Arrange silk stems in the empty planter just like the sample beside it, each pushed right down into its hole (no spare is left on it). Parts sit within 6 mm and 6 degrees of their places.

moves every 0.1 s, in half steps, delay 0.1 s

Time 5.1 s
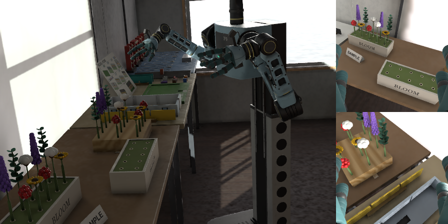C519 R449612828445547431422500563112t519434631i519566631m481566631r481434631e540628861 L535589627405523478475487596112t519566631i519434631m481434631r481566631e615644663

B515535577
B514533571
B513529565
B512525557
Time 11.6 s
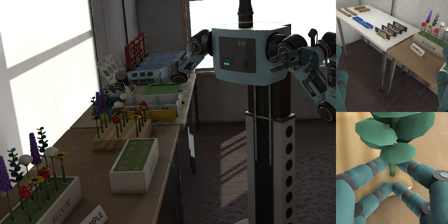C519 R414674787473567430407500536007t519489631i519512631m481507631r481493632e504632811 L589589592419523446442487580112t519566631i519434631m481434631r481566631e647644655

Rt500515494i500478490m500482490r500518489
Rt500518491i500473485m500477485r500524485
Rm500478486r500522486
Rm500478487
R503496501
R503482501
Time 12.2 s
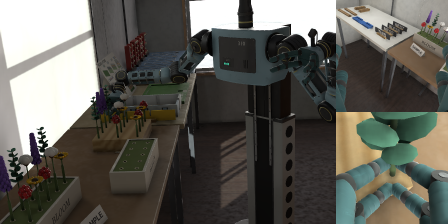C519 R414674787473567430407500536003t519492630i519511631m481505630r481495630e504632811 L589589592419523446442487580112t519566631i519434631m481434631r481566631e647644655

R503466501
R503454501
R502450499
R502450499
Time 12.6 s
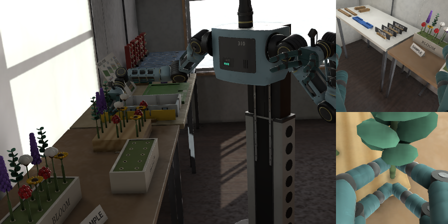C519 R415668787473567431407500536003t519492630i519511631m481505630r481495630e505630813 L589589592419523446442487580112t519566631i519434631m481434631r481566631e647644655

R502446499e501482513
R502434499
R505420497
R514402492
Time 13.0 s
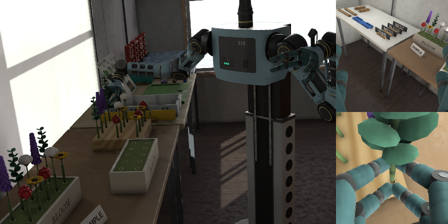C519 R415657787473567431407500536003t519492630i519511631m481505630r481495630e505627815 L589589592419523446442487580112t519566631i519434631m481434631r481566631e647643656

R527388482500498500500
R543384466
R556392454500496500500
R570410437
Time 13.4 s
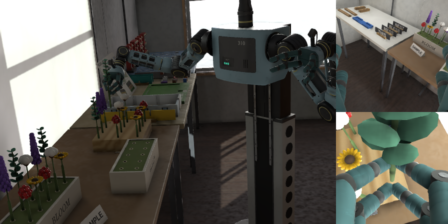C519 R421637782473567431407500536003t519492630i519511631m481505630r481495630e508626818 L589589592419523446442487580112t519566631i519434631m481434631r481566631e647643656

R579428425498496501500e534514506
R583450411497496499500e536518502
R581468400497494499500e532518500
R573486391
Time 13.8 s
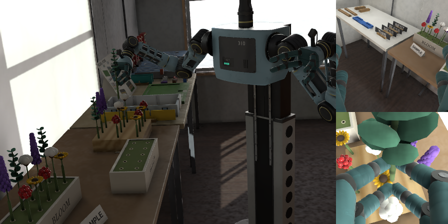C519 R434627767474567431406499534003t519492630i519511631m481505630r481495630e514628818 L589589592419523446442487580112t519566631i519434631m481434631r481566631e647643655

R564500383
R549512377
R536518373
R520526371497500499500
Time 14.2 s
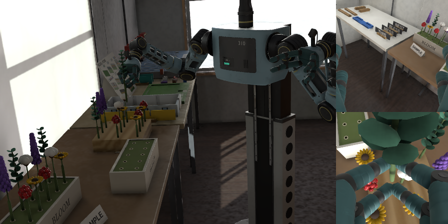C519 R444628746475567430406500533003t519492630i519511631m481505630r481495630e515630817 L589589592419523446442487580112t519566631i519434631m481434631r481566631e647643655

R509532370
R498536372498502501500
R492538373
R487538374498502501500e415460477
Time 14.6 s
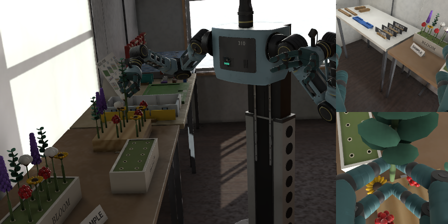C519 R444634723475567431406500534003t519492630i519511631m481505630r481495630e504627815 L589589592419523446442487580112t519566631i519434631m481434631r481566631e647644655

R485538373e408458465
R487534374e410468448
R493530375e424500424
R503522373
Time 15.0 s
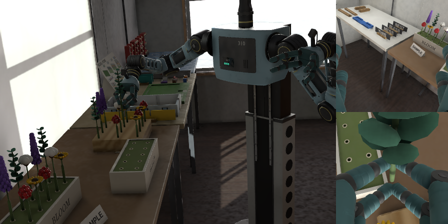C519 R442641701474567431406500535003t519492630i519511631m481505630r481495630e488622806 L589589592419523446442487580112t519566631i519434631m481434631r481566631e647644655

R514516372
R524514369
R525516368
R524522369
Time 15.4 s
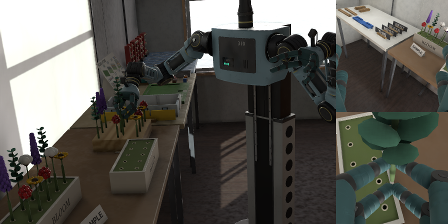C519 R444644678474567431406500535003t519492630i519511631m481505630r481495630e483631785 L589589592419523446442487580112t519566631i519434631m481434631r481566631e647644655

R520526371498500501500
R517534373
R514536379498502501500
R509536403
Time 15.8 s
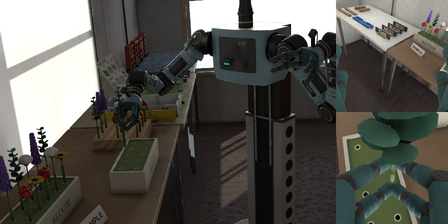C519 R447650656474567431406500535003t519492630i519511631m481505630r481495630e483635764 L589589592419523446442487580112t519566631i519434631m481434631r481566631e647644655

R507530432
R504520463
R503510485
hold
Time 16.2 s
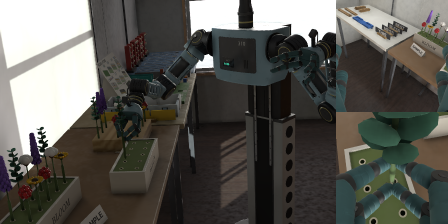C519 R448654647473567431407500536003t519492630i519511631m481505630r481495630e485636756 L589589592419523446442487580112t519566631i519434631m481434631r481566631e647644655

hold
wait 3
R500498504
R499498505
hold
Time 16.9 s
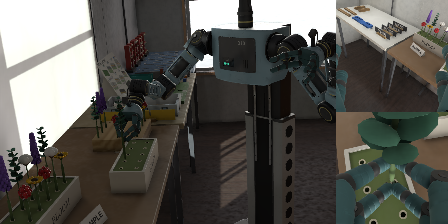C519 R448654646473567430407500536003t519492630i519511631m481505630r481495630e485636756 L589589592419523446442487580112t519566631i519434631m481434631r481566631e647644655

hold
hold
R498504504
R496508505
R497508506
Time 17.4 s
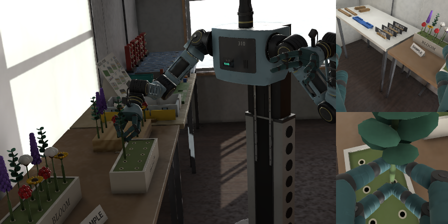C519 R447655647473567430407500536003t519492630i519511631m481505630r481495630e485636756 L589589592419523446442487580112t519566631i519434631m481434631r481566631e647644655

R499506505t500516492i500473484
R500508504
R499512503
R501514502
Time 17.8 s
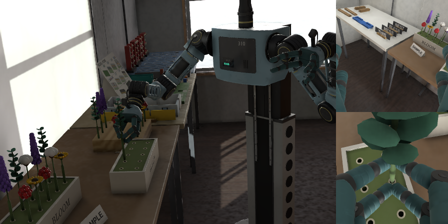C519 R447656647473567430407500536002t519492630i519510631m481505630r481495630e485637757 L589589592419523446442487580112t519566631i519434631m481434631r481566631e647644655

R501514502
R501510502
hold
hold
